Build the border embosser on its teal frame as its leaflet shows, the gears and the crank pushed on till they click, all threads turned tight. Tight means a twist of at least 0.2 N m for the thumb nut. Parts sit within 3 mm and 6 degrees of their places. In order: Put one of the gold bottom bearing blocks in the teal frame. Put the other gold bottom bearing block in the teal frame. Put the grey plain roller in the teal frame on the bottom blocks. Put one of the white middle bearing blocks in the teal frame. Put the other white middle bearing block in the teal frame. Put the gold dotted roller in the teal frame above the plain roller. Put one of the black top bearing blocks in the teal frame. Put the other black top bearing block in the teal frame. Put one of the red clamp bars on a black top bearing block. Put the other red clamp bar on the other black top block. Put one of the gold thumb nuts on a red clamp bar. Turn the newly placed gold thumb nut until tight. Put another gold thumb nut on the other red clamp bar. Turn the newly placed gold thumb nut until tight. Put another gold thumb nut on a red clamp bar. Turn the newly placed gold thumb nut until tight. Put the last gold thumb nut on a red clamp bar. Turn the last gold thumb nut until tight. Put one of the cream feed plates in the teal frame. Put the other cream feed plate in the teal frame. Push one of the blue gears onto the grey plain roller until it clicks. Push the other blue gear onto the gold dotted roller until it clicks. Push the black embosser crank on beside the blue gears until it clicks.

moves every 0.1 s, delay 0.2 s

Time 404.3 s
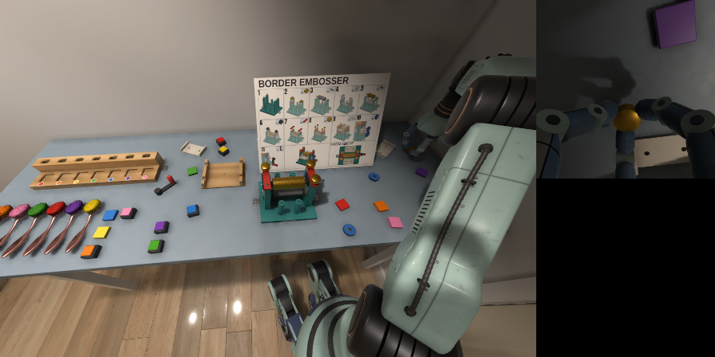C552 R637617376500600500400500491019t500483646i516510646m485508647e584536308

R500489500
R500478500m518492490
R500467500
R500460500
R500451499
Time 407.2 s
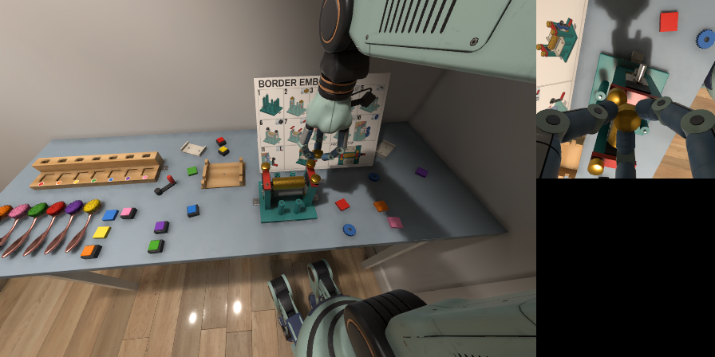C552 R522577328503600501496501400019t500483646i516509646m485509647e552503247

R453505482499484501500
R464511487499488501500
R477515492499492501500
R489517497m518492491
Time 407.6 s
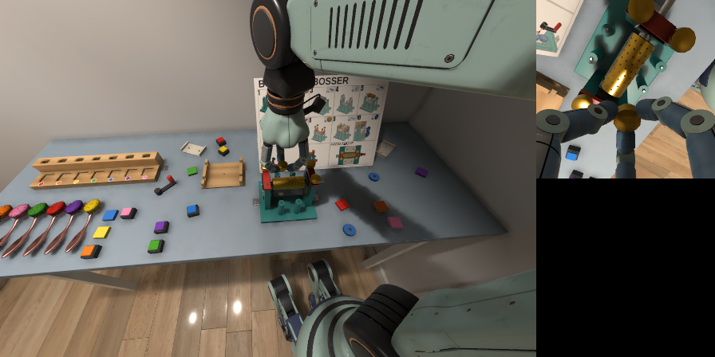C552 R504579321503600501519501402019t500483646i516509646m485509647e555503252

R496515499500499501500
R499509500
hold
hold
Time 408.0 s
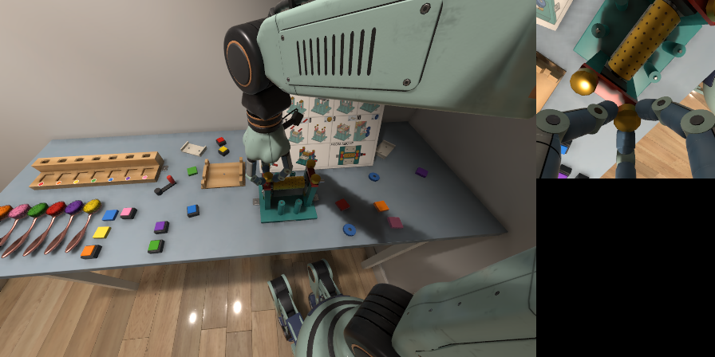C552 R500585319502600501524500403019t500484646i516510646m485509647e554504254

hold
R499501500499495500500
R499502499499490500500
R499502499498488500500
